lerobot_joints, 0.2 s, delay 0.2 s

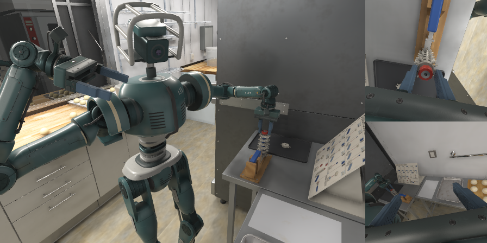R joints 43 78 42 134 -52 87 31, 230 -243 553, 67 64 -37, 67 -74 -8, 110. L joints -43 67 51 119 -102 102 -69, 279 486 167, 0 -1 -100, -98 -18 0, 37. Torso joints 487. Base. Camera 721 -463 677, -68 60 -41, 68 73 -5
{"right_j1.pos": 42.9, "right_j2.pos": 77.8, "right_j3.pos": 42.2, "right_j4.pos": 134.2, "right_j5.pos": -52.1, "right_j6.pos": 86.9, "right_j7.pos": 31.3, "right_grip.pos": 100, "left_j1.pos": -43.4, "left_j2.pos": 66.8, "left_j3.pos": 50.9, "left_j4.pos": 118.7, "left_j5.pos": -102.1, "left_j6.pos": 102.0, "left_j7.pos": -69.4, "left_grip.pos": 34, "t1.pos": 487.1, "forward.pos": 0.0, "left.pos": 0.0, "turn_left.pos": 0.0}

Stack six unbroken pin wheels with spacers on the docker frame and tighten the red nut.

{"right_j1.pos": 42.9, "right_j2.pos": 77.8, "right_j3.pos": 42.1, "right_j4.pos": 134.2, "right_j5.pos": -52.1, "right_j6.pos": 86.9, "right_j7.pos": 31.3, "right_grip.pos": 100, "left_j1.pos": -40.5, "left_j2.pos": 65.6, "left_j3.pos": 49.4, "left_j4.pos": 118.5, "left_j5.pos": -102.9, "left_j6.pos": 103.5, "left_j7.pos": -21.3, "left_grip.pos": 34, "t1.pos": 487.0, "forward.pos": -0.1, "left.pos": 0.0, "turn_left.pos": 0.0}
